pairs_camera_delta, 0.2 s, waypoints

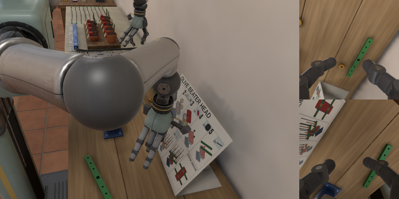R 23 142 705, -9 81 59, -54 46 -71, 41, tips 0 -30 145, 23 99 133, 0 29 146, -23 103 129. L -64 -317 1215, -9 81 59, 79 -31 54, 39, tips 0 29 145, 23 -102 129, 0 -27 147, -23 -103 129. Base. Camera 746, 8 -80 -59

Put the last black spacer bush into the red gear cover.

R: position x=-5 y=+0 z=-4 rotation rx=+0.1 ry=+0.5 rz=-0.5 grip=+1 thumb thumb_x=+0 thumb_y=+0 thumb_z=+0 index index_x=+0 index_y=+3 index_z=-3 middle middle_x=+0 middle_y=+0 middle_z=+0 ring ring_x=+0 ring_y=-1 ring_z=+0 | L: position x=-5 y=-2 z=-6 rotation rx=+0.3 ry=+0.2 rz=-0.3 grip=+1 thumb thumb_x=+0 thumb_y=+1 thumb_z=+0 index index_x=+0 index_y=+0 index_z=+0 middle middle_x=+0 middle_y=+0 middle_z=+0 ring ring_x=+0 ring_y=+1 ring_z=+0 | base forward=-38 left=-14 turn_left=+0.0
